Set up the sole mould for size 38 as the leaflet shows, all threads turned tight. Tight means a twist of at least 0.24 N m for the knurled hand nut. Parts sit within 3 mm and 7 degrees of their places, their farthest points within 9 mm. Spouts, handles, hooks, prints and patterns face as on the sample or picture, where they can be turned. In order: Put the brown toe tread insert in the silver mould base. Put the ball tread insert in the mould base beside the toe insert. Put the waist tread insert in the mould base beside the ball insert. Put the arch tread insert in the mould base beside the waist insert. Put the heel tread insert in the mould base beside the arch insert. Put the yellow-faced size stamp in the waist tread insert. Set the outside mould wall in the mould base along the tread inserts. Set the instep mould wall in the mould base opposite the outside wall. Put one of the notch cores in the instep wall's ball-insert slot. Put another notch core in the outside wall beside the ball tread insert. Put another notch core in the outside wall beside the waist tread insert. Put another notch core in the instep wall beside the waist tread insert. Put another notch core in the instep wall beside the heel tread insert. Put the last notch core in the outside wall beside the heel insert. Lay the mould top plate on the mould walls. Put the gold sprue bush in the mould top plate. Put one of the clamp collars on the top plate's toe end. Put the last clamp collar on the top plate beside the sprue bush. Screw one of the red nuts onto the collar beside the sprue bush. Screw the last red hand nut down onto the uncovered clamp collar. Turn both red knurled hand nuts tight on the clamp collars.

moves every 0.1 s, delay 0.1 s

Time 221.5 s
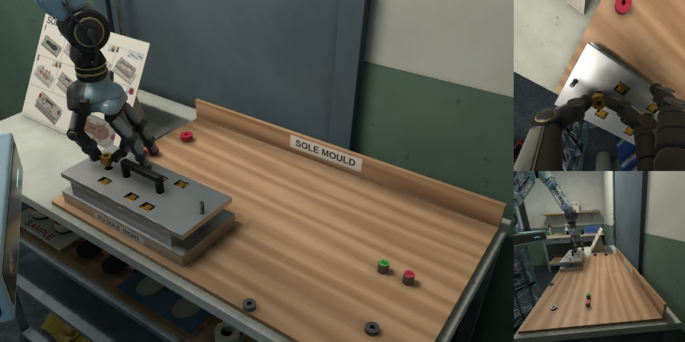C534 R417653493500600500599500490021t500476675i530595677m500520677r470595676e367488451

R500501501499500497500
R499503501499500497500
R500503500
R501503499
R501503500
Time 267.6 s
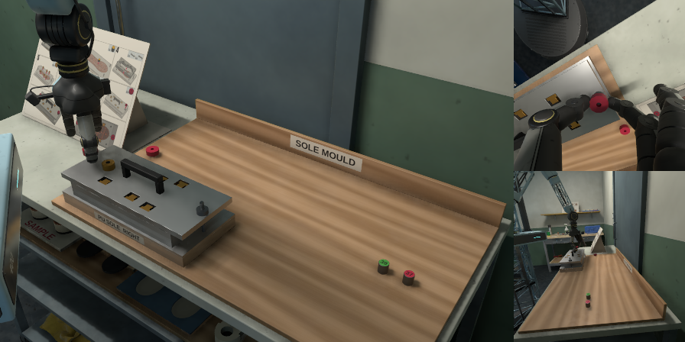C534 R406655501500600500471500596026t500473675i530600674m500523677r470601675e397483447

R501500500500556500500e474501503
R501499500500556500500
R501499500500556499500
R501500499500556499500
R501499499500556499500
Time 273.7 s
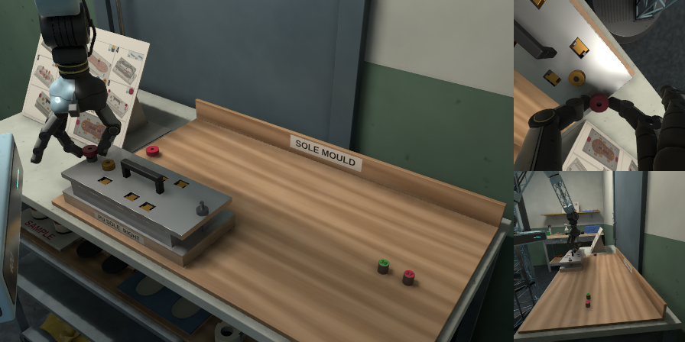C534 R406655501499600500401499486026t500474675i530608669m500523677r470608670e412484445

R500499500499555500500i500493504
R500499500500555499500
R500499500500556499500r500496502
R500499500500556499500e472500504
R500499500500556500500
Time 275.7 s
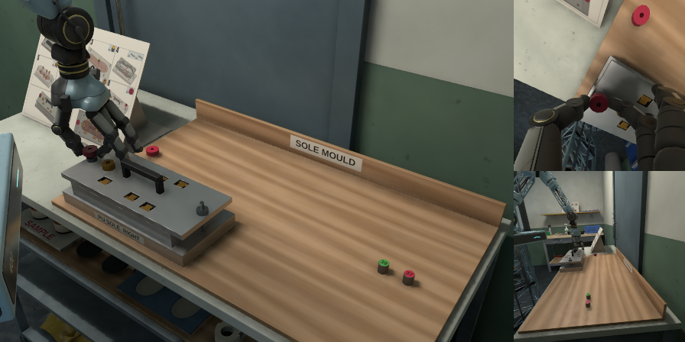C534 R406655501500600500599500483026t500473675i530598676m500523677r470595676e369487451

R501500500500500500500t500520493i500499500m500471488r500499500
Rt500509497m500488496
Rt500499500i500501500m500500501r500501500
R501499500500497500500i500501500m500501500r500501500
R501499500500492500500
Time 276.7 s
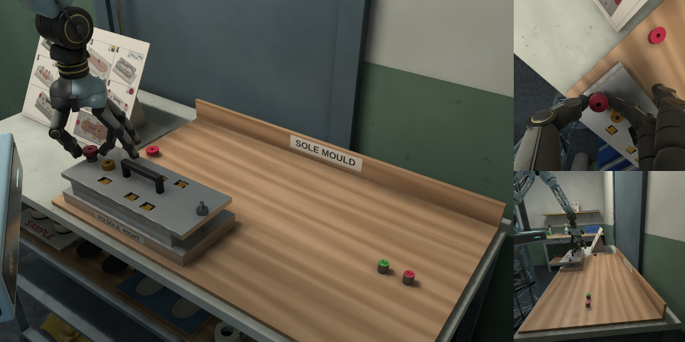C534 R406655501501600501597499525034t500469676i530598676m500527678r470596676e375485450

R500500500500444501500t500499500i500512493m500502500r500513493
R500499500500444501500i500519488r500520488
R499500500500444501500i500519487m500501500r500520487e524498497
R499500500500444500500i500513490r500515489
R500500500500444500500i500509492r500511492
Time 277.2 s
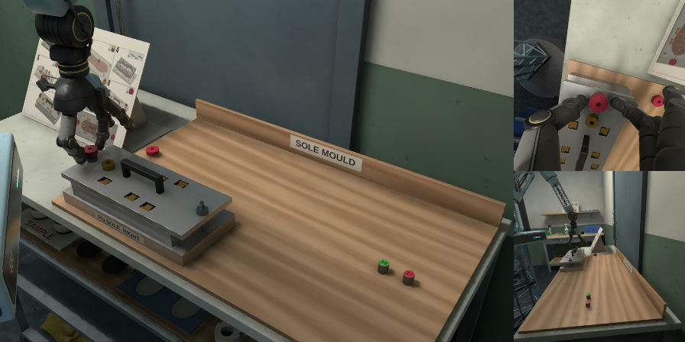C534 R406655501500600500531500595040t500467676i530614666m500530678r470613666e388483449

R500499500500444500500i500506495r500507494
R500499500500444501500i500504497
R499499499500444501500r500502498
R500500499500444500500i500501499
R500500499500444500500
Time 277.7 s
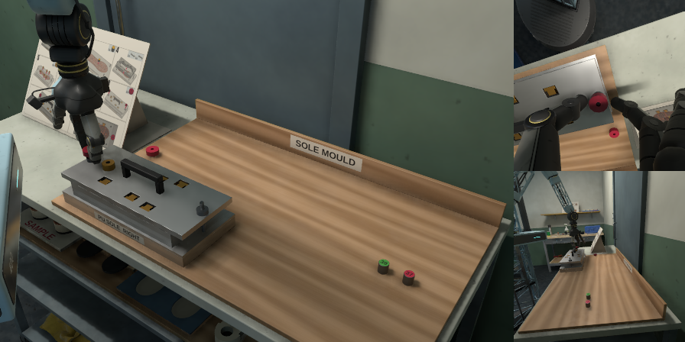C534 R405655501500600500436500577040t500467676i530624657m500530678r470624657e401483447

R500500500500444500500
R500500500500445501500e523503497
R500500499500445501500
R500500499500444500500
R501500499500444500500
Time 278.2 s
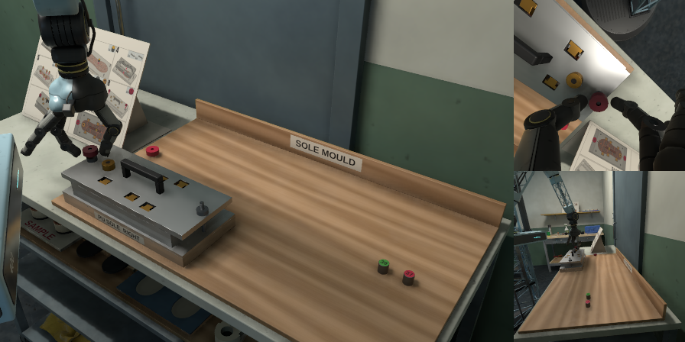C534 R405655501500600500401500487040t500467676i530625657m500530678r470624657e413484445

R501500499500444500500
R500500499500444500500
R500500499500448500500
R500500499500467501500
R500500500500487501500
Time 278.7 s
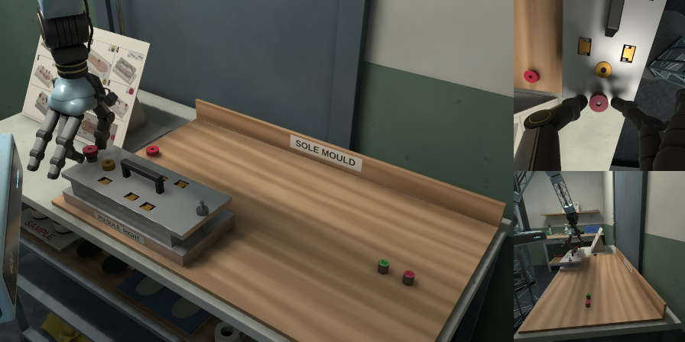C534 R406655500501600500457500410040t500467676i530625657m500530678r470624657e427487443

R500500500
hold
Rt500501500m500499500
R500500500500502500500t500504500m500496500
R500500500500503500500
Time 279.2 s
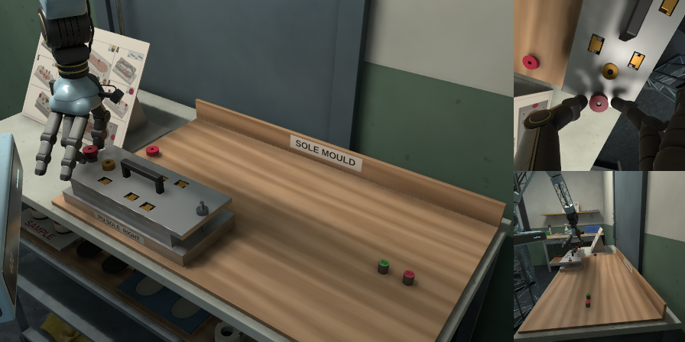C534 R406655500500600500468500405040t500467676i530625657m500530678r470624657e430488443

R500500500500503500500t500504500m500496500
R500499499500503500500t500504500m500496500
R500499499500505500500t500504500m500496500
R500500500500509500500t500503499i500499501m500495499
R500500500500515500500t500512496i500495505m500482494r500495504
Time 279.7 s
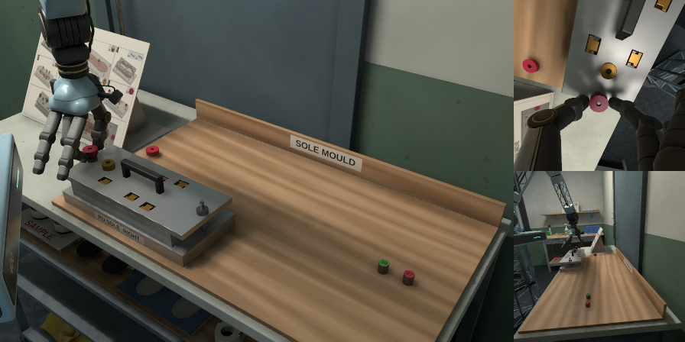C534 R406655500500600500462500407031t500471676i530625657m500525678r470624657e429488443

R500500500500523500500t500521492i500493506m500470487r500493506e484495502
R500499500500536500500t500523491i500493506m500467485r500492506
R499499500500549499500t500524491i500492506m500466484r500492506
R499499500500557499500i500492506r500492506
R499499500500559500500i500492506r500492505
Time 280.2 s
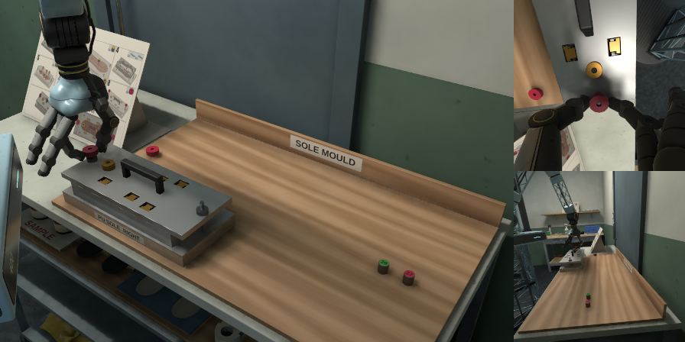C534 R406655501500600500421500439027t500473675i530617664m500523677r470616664e421485444

R500499500500559500500i500492505m500467485r500492505
R500499500500559500500i500492505r500492505
R500499500500559499500i500494504r500492505
R500499500500559499500i500494504r500492504e469497504
R500499501500559500500i500496502r500491504
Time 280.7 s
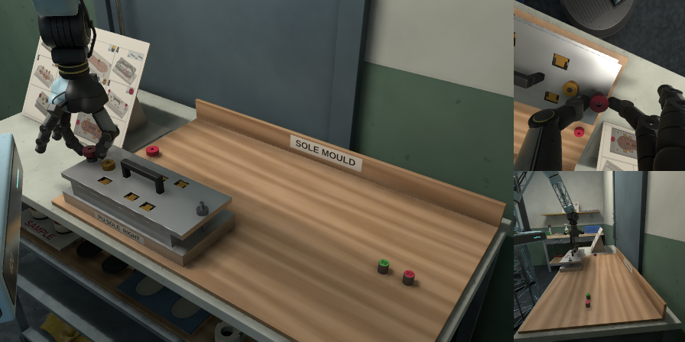C534 R406655501500600500408500539027t500473675i530605672m500523677r470604672e408483446

R500499501500560500500i500499500
R500499501500560500500
R500499501500559499500i500498501
R500499500500559499500e470502504
R501499500500559500500
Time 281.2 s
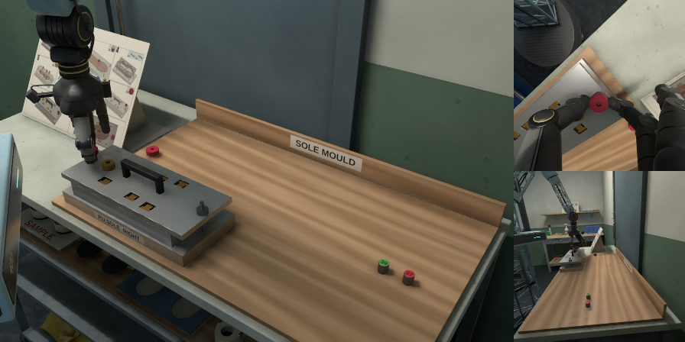C534 R406655501500600500480500598027t500473675i530602673m500523677r470595675e394483448

R501499500500559500500
R501499500500559500500e470504504
R501499500500559500500
R500500500500559500500
R501499500500559500500
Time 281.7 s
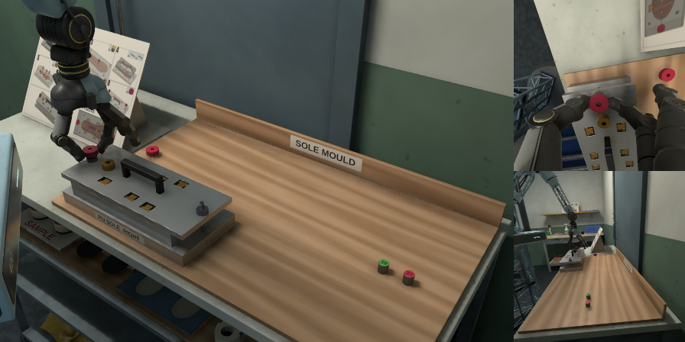C534 R406655501500600501582500558027t500473675i530599675m500523677r470595676e380485450

R501499500499556499500
R501500500499538499500
R501499500500517500500
R501499500
hold
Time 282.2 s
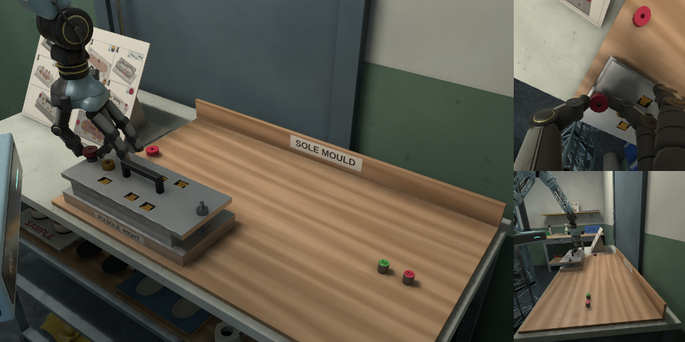C534 R406655501500600500599500485027t500473675i530599675m500523677r470595676e369487452

Rt500520493i500499500m500471488
R501500500t500508498m500487496
R501500500500500500500t500499500i500501500m500499500
Ri500501500m500501500
R500500500500498500500
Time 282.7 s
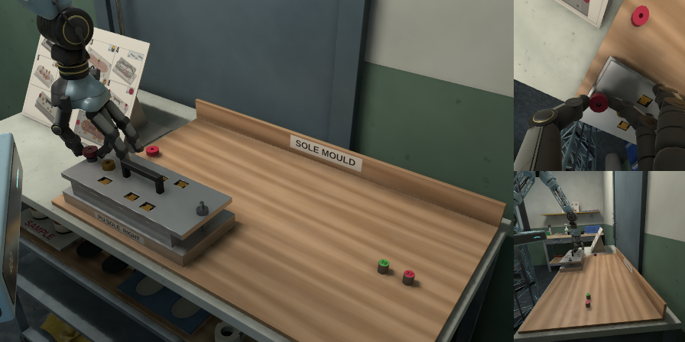C534 R406655501500600501598500483030t500471676i530600675m500524678r470595676e369487451

R500500500500493500500t500500499
R500500499500487500500t500498500i500501499m500502500r500502499
R501500499499473500500t500496500m500504500e510498499
R501500500499457500500t500496500m500504500
R500500500500447500500t500498500
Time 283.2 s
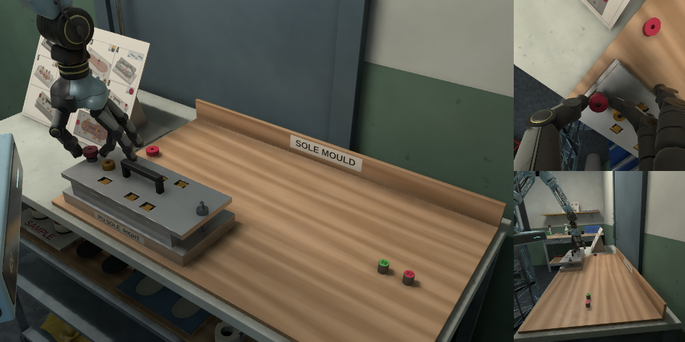C534 R406655501500600501600500503035t500469676i530600674m500527678r470596675e372487451

R500499500500445500500i500510495r500511495
R500499500500445501500i500516490m500501500r500519490
R499499501500445501500i500517488m500501500r500516490
R500500500500445500500i500511491r500515489e523497498
R500500499500446500500i500510492r500511491
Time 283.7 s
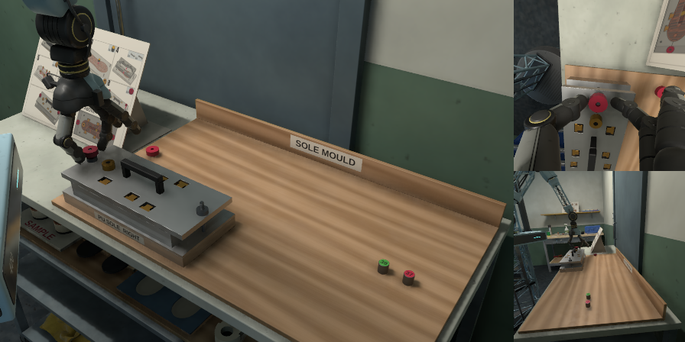C534 R406655501500600500546500589040t500467676i530614666m500530678r470614666e385484449

R499500500500446500500i500509492
R500500500500446501500i500508493r500504496
R500499500500445501500i500505496
R500499499500445500500i500504496e522500496
R500500499500446500500i500501499
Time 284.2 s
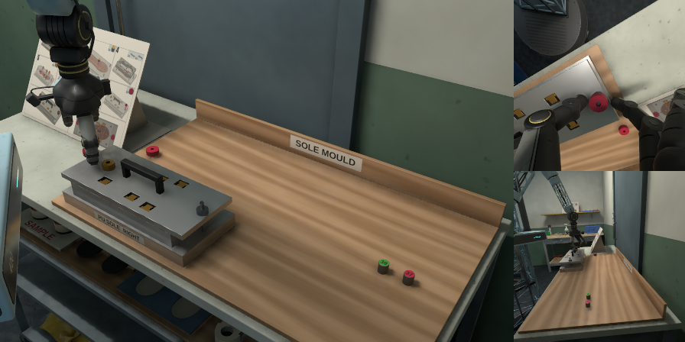C534 R406655501500600500460500592040t500467676i530623658m500531678r470623657e398483448

R499500499500446500500r500501500
R500500500500446500500
R500500499500445500500
R500500499500445501500e524503497
R500500499500446501500
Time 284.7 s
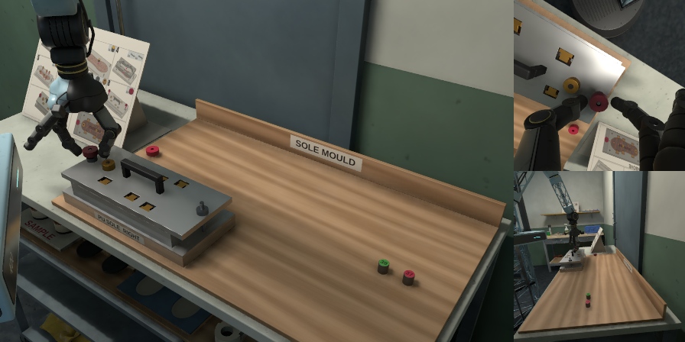C534 R405655501500600500400500508040t500467676i530625657m500531678r470625657e409484446

R500500499500446500500
R500500499500446500500
R501500499500445500500
R501500500500447500500
R500500500500463500500
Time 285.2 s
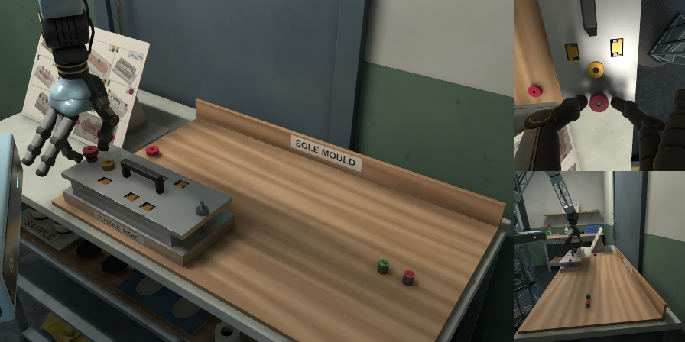C534 R406655500500600500431500428040t500467676i530624657m500531678r470625657e422486444

R500500500500484500500
hold
hold
R500500500500502500500t500502500m500498500
R500500500500504500500t500504500m500495500
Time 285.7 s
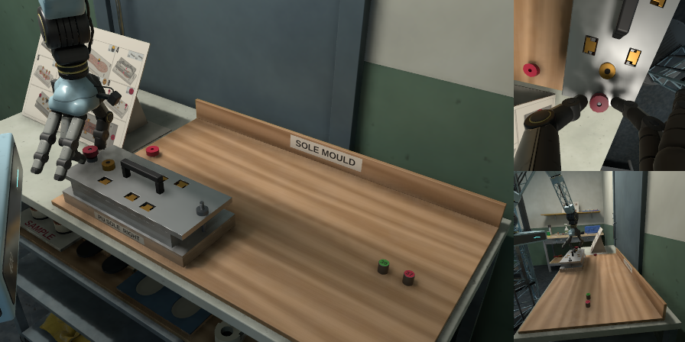C534 R406655501500600500458500409040t500467676i530624657m500531678r470625657e427487444

R499500500500504500500t500504500
R500499499500503500500t500504500m500495500
R500499499500505500500t500504500m500495500
R500500500500508500500t500499500m500499500
R500500500500515500500t500508498i500498502m500487496r500498502
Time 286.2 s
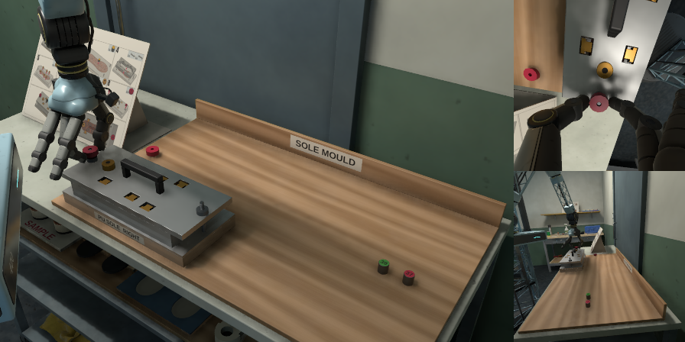C534 R406655500500600500452500412031t500471676i530624657m500526678r470625657e427487444

R500500500500523500500t500517494i500494505m500474489r500495505
R500500500500536500500t500524491i500493506m500465484r500491508
R500500500500548500500t500522491i500492506r500492507e475494503
R500499500500555500500t500523491i500492506m500465484r500492506
R499499500500557500500i500492506r500492506
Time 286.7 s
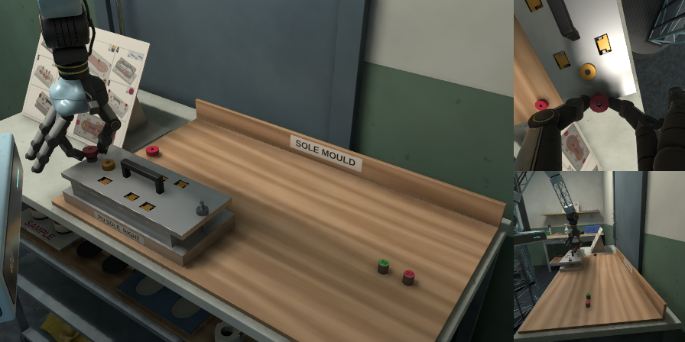C534 R406655501500600500415500447027t500473675i530618663m500524677r470617664e419485445

R500499501500557500500i500492505
R500499501500556500500i500492505r500498501
R500499501500556500500i500492505e471497504
R500499501500556499500i500492505
R500499501500556499500r500496502
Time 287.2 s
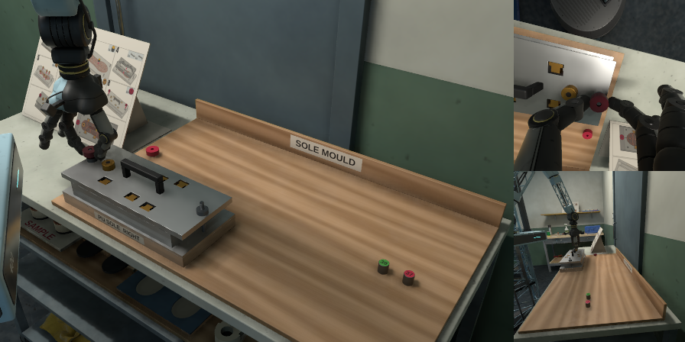C534 R406655501499600500415499553027t500473675i530604672m500523677r470608670e407483447

R500499501500556500500
R500499501500556500500i500499500m500466484r500495503
R500499501500556500500r500495503
R500500501500556499500i500499500r500495502
R501500501500556500500i500497501r500497501
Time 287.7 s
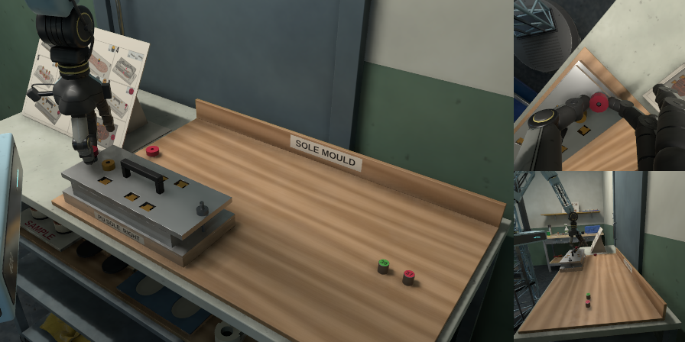C534 R406655501500600500500500600027t500473675i530599675m500523677r470602674e394483448

R501499500500556500500r500498501
R501499500500556500500i500496501r500496502e471504503
R500500500500556499500
R500500500499556499500
R501499500500556500500
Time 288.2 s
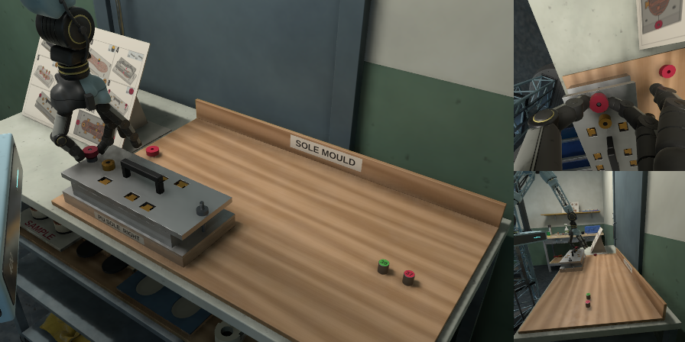C534 R406655501500600501584500554027t500473675i530594676m500523677r470596676e380485450

R501499500500552500500
R501499500500533500500
R501499500500513500500
R501499500
hold
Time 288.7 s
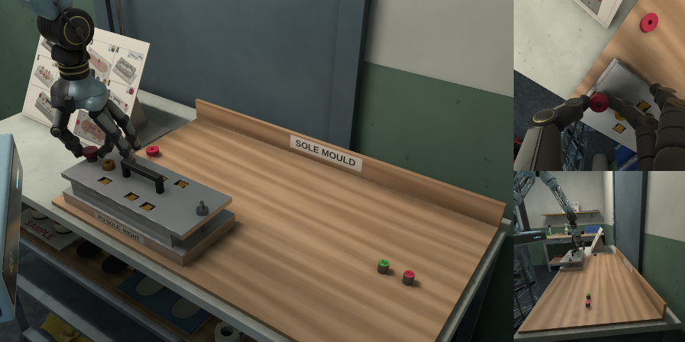C534 R406655501500600501600500496027t500473675i530594676m500523677r470596676e371487451

Rt500518494m500474490r500499500
R501500500t500506498m500491497
Rt500499500m500499500r500501500
Rm500501500r500501500
hold
R500500500t500500499m500501500
R500498500t500498500i500502499m500503500r500502499
R500491500t500493500i500511495m500508500r500511494
R501483501500498500500t500488500i500520489m500511500r500517490
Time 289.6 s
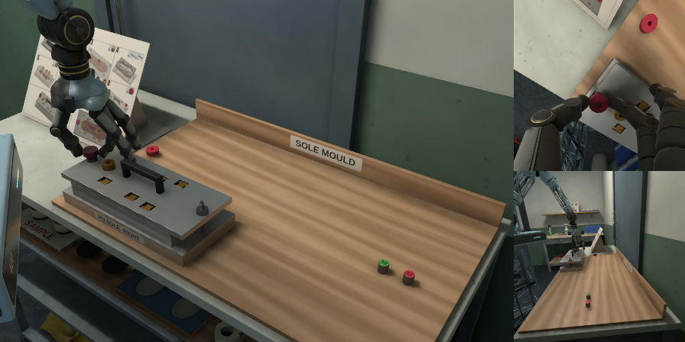C534 R406655501500600501600500496033t500470675i530594676m500526678r470596676e371487451

R507480509500491500500t500491500r500520487
R515484519500482500500t500496500i500515490r500516489
R523493531499472500500i500511492r500512491
R527503537499466500500i500510493m500501500r500507494e522514522
R528509540500463500500i500506495e526518527
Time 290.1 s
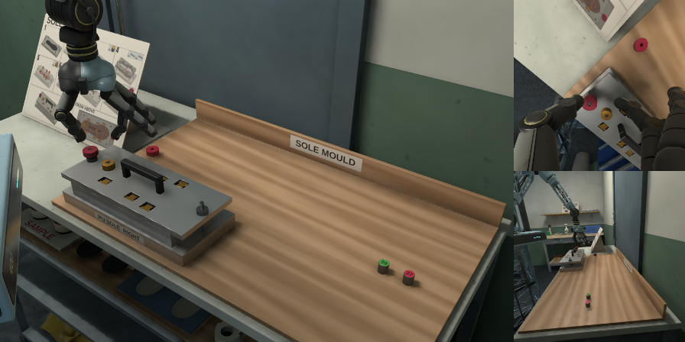C534 R411648508500600500598500520053t500460675i530618662m500537678r470621660e375485450

R528513540500463500500r500502498
R529516540501463500500i500501499r500504496
R528520539501464500500i500504496
R525526535501468500500
R521531528501474500500
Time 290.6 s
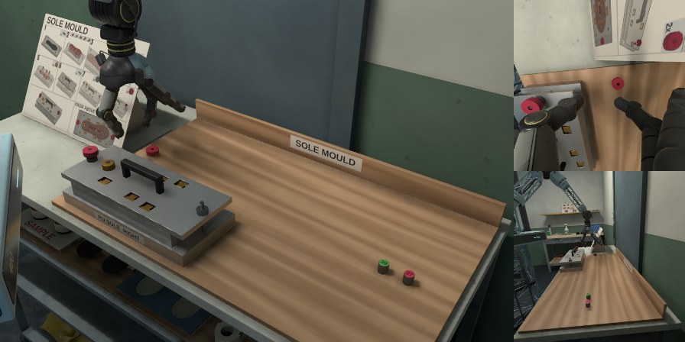C534 R426655529500600499565500576053t500460675i530622660m500537678r470622660e390496464

R513530518501483500500
R506524509501492500500i500503497
R501513502
R499505499501500500500i500503497
Ri500505496
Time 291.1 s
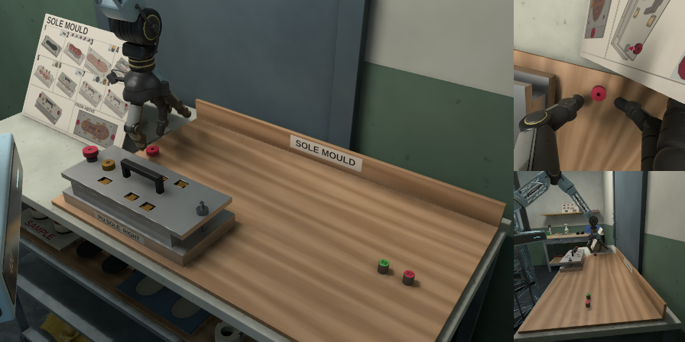C534 R432668537500600499542501591053t500461675i530622660m500537678r470622660e399507473

R500499500
Ri500503497
hold
R500503499t500503500m500497500r500503497
R500509499t500504500m500495500
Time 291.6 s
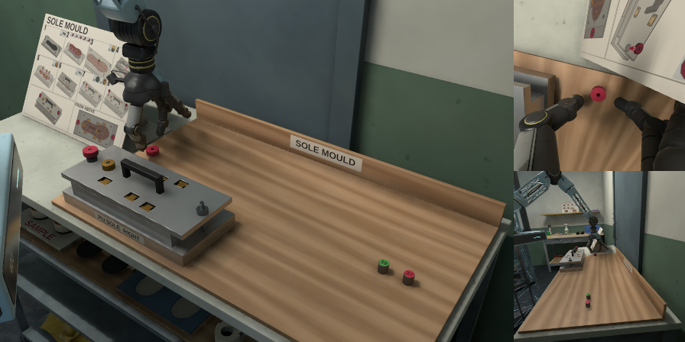C534 R432668537500600500542500591053t500461675i530625657m500537678r470622660e399507473

R500515499t500504500m500495500
R500518500t500504500m500496500
R500516499t500502500i500499501m500496499r500503497
R501511500t500507499i500494505m500489498r500501499
R501506500t500502500i500500501m500500501r500504496
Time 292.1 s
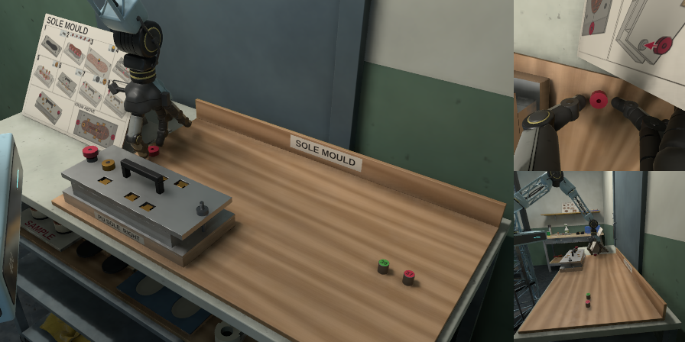C534 R432674537500600500543500591043t500465676i530625656m500531678r470621660e401511476

Rt500503500i500499500m500496500r500504497
Rt500499501i500503498m500505501r500505496
hold
hold
Rt500503500m500496500
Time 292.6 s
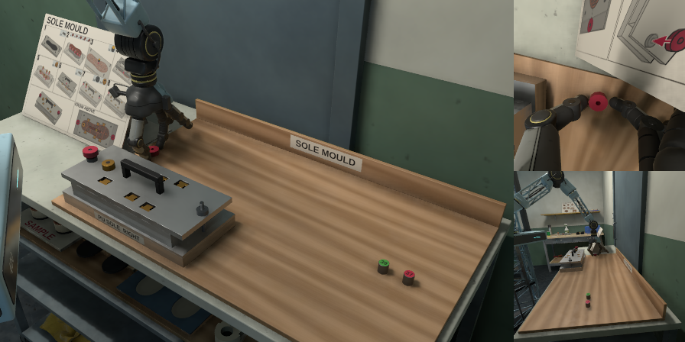C534 R432676537500600500543500590038t500468676i530625657m500529678r470623658e401512477

R499499499t500505500
hold
R500500500t500505500m500495500
Rt500503499m500494498
Rt500512496i500497503m500481493r500498501
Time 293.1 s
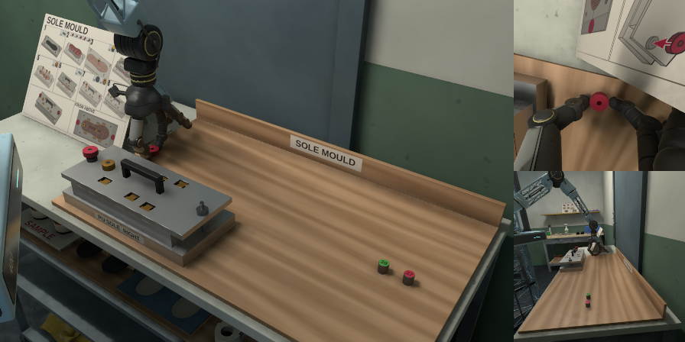C534 R432676537500600500543500591032t500471676i530625657m500526678r470623659e401512477

Rt500520492i500493506m500469486r500494505
Rt500523491i500492506m500466485r500492507
Rt500523491i500492506r500493505
Ri500492506r500495504
Ri500492505r500495503
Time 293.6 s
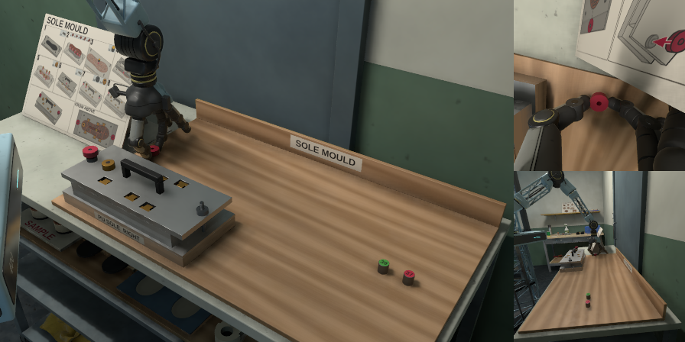C534 R432676537500600500543500590027t500473675i530616664m500523677r470613667e401512477

Ri500492505r500494504
R500498500i500492505
R500491500i500492505r500495503e496494496
R501481498i500492505e495488491
R505471489e497478483
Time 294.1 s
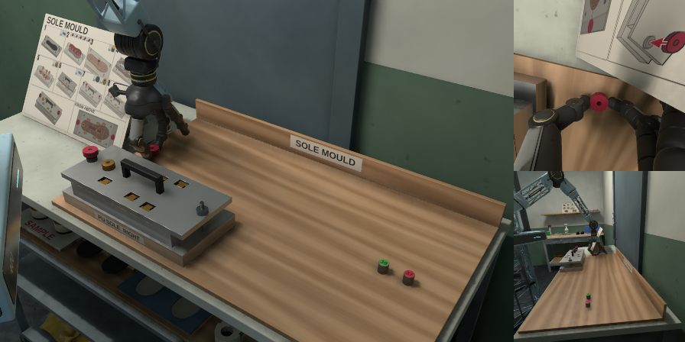C534 R432675537500600500543500590027t500474675i530604672m500523677r470606672e401512476

R510465479i500496502r500498501e502471476
R517467466e507468472
R521473455r500497501e512469470
R525480448i500498500e515472469
R526484445r500497501e517475469
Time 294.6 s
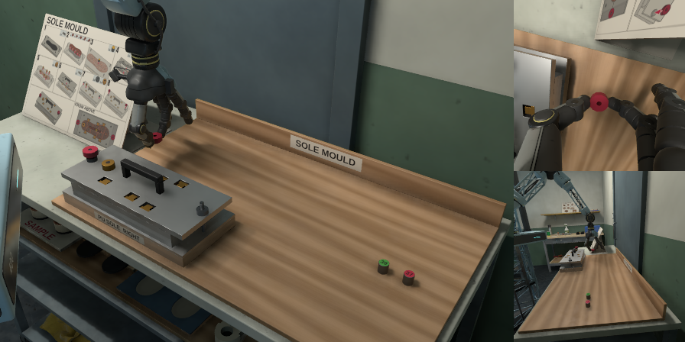C534 R438660524500600501543499591027t500474675i530597675m500523677r470602674e403497464

R527486444i500498501r500496502e517477469
R527486444e517478469
R527486444r500496502e516479468
R527486444499501500500e515480468
R527486444e514482467
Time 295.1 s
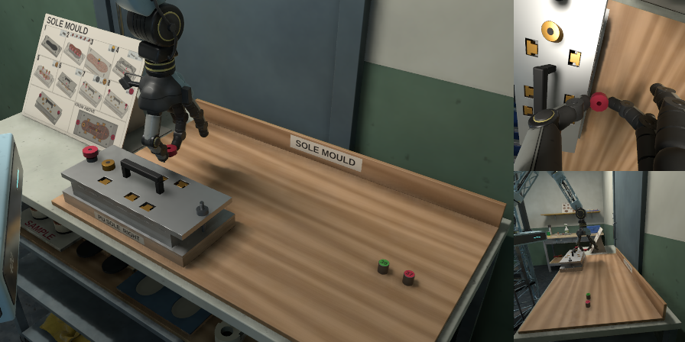C534 R452652496500600501543499590027t500474675i530595676m500523677r470596676e412485447

R527486444e513483467
R527487444e513485468
R526489446e512487470
R525494449e513491475
R522500454e515495481
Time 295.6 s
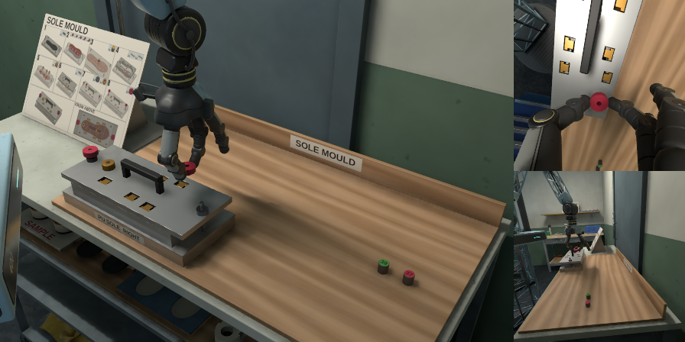C534 R466646467500600501543499590027t500474675i530595677m500523677r470595676e419476430

R516508467499501500500e516501492
R509513482e515506501
R503511494e509506505
Re502503504
R500500500
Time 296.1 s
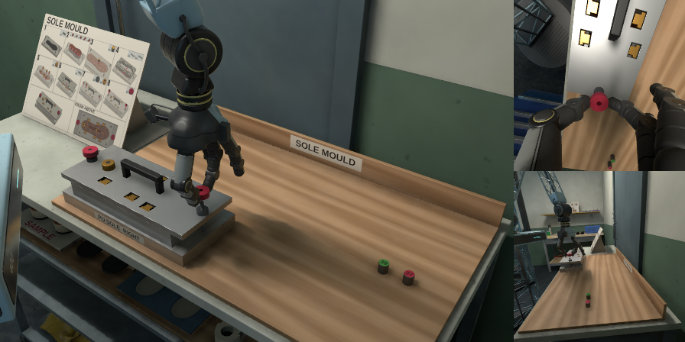C534 R473649453500600500544500590027t500474675i530595677m500523677r470595676e427477425

hold
hold
R500501500501500500500
R500502499502500499500
hold
